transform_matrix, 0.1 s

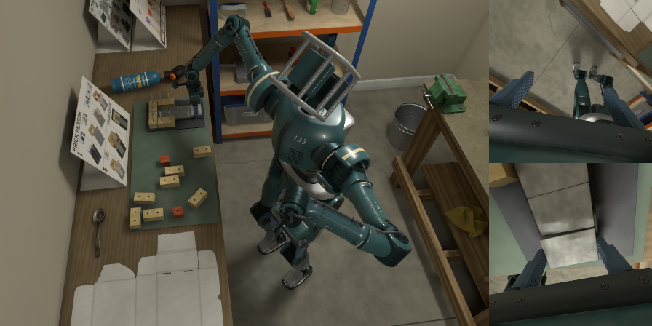R 175 -595 42, 5 11 -99, -44 -89 -12, 77. L 353 297 377, 0 0 -100, 0 -100 0, 110. Base. Camera 777 664 1478, -35 -48 -80, -83 56 2
right matrix: 0.895 -0.444 0.051 0.175 -0.446 -0.889 0.105 -0.595 -0.002 -0.117 -0.993 0.042; gripper: 0.077
left matrix: 1.000 0.000 -0.001 0.353 0.000 -1.000 -0.001 0.297 -0.001 0.001 -1.000 0.377; gripper: 0.110
base: 0.000 0.000 0.000

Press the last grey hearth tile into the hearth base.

right matrix: 0.895 -0.446 0.027 0.174 -0.447 -0.892 0.063 -0.597 -0.004 -0.068 -0.998 0.040; gripper: 0.067
